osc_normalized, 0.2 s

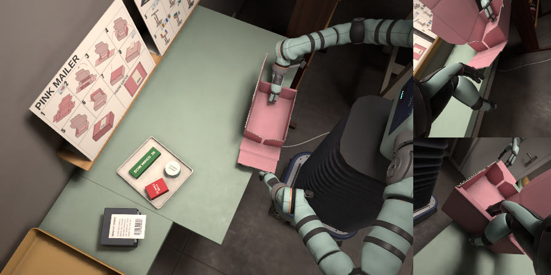R 445 -69 16, 0 -5 -100, -10 99 -5, 41, tips 13 12 104, 18 65 105, 4 66 105. L 327 310 52, 0 0 -100, -79 61 0, 57, tips 12 -5 104, 18 -74 105, 4 -74 105. Base. Camera 398 684 1178, 17 -36 -92, -90 -44 1

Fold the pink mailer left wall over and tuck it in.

[0.000, 0.000, 0.000, 0.000, 0.000, 0.000, -0.10, 0.000, 0.000, 0.000, 0.000, 0.000, 0.000, -0.006, 0.002, 0.001, 0.000, -0.025, -0.001, 0.000, 0.000, 0.000, -0.43, 0.000, 0.000, 0.000, 0.000, 0.000, 0.000, 0.000, 0.000, 0.000, 0.000, 0.000, 0.000]
